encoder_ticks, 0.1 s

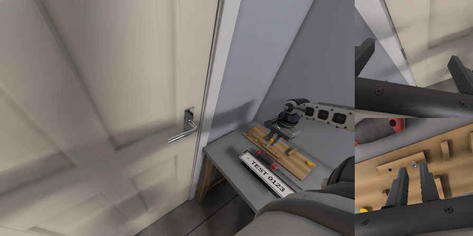R joints -35 80 12 74 -92 66 -108, 281 -622 860, 0 0 -100, 100 -2 0, 18. L joints 97 134 -44 121 -51 79 -29, 222 445 1326, 83 -15 -54, -34 -90 -28, 110. Torso joints 484. Base. Head -26 41. Camera 116 -37 1365, 68 -33 -66, -44 -90 0
1652,2959,2187,2895,1000,2794,820,18,3148,3571,1550,3423,1468,2942,1717,110,484,0,0,2048,1754,2517

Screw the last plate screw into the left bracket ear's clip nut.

1740,2963,2076,2875,1011,2778,809,18,3148,3571,1550,3424,1468,2942,1717,110,484,0,0,2048,1755,2517
